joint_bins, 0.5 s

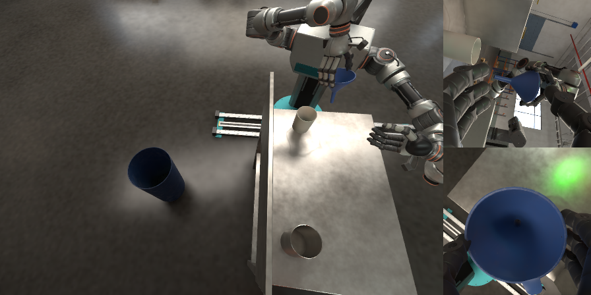R joints 127 12 -78 70 -64 91 -85, 476 69 785, 23 40 -89, 89 -45 3, 104, tips 0 -65 145, 23 56 147, 0 57 146, -23 52 147. L joints 78 51 -57 66 -19 86 -61, 601 280 715, -9 -100 0, 19 -2 98, 64, tips 0 42 145, 23 -40 147, 0 -40 146, -23 -40 147. Torso joints 421. Base. Camera 1185 -12 1368, -38 -26 -89, -47 88 -6

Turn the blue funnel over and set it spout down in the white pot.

121 109 103 75 132 172 116 180 128 128 128 128 128 128 128 128 128 128 128 128 128 128 128 128 128 128 128 131 128 128 128 128 128 128 128 128 128 128 128 128 128 128 128 128
